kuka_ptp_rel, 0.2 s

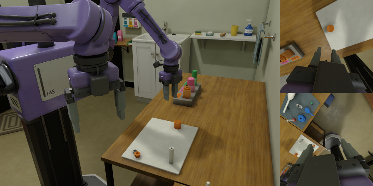R joints 138 20 50 72 102 110 -160, 556 -149 329, 0 0 -100, -36 -93 0, 94. L joints 163 2 -20 124 18 -46 -30, 398 363 142, 0 1 -100, -30 -95 -1, 35. Torso joints 686. Base. Camera 921 -404 595, -62 66 -43, 74 67 -3

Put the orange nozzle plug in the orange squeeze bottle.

R: PTP_REL {A1 -0.02, A2 -0.08, A3 0.00, A4 -0.11, A5 0.00, A6 0.06, A7 -0.05}
L: PTP_REL {A1 -0.70, A2 -5.04, A3 7.91, A4 -0.12, A5 4.13, A6 0.19, A7 5.77}
